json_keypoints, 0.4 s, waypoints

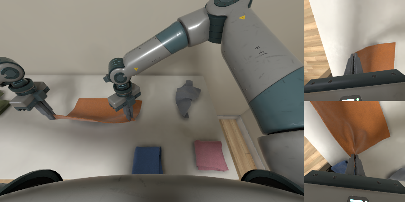R 397 111 963, -14 0 -99, 72 -68 -11, 5. L 398 491 963, -17 0 -99, 99 0 -17, 3. Base. Head 0 55. Camera 127 4 1488, 57 0 -82, 0 -100 0
{"right": {"points": [414.5, 110.6, 1081.4, 388.5, 119.5, 963.9, 406.3, 102.8, 961.3]}, "left": {"points": [418.8, 491.2, 1081.3, 409.4, 491.2, 961.2, 387.0, 491.1, 965.1]}, "base": [0.0, 0.0, 0.000], "head": [0.000, 0.960]}

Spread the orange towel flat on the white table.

{"right": {"points": [415.5, 110.8, 1080.5, 391.5, 117.9, 962.7, 406.0, 104.3, 960.6]}, "left": {"points": [419.4, 491.2, 1079.8, 408.4, 491.1, 959.9, 388.7, 491.1, 963.4]}, "base": [0.1, 0.0, 0.000], "head": [0.000, 0.959]}
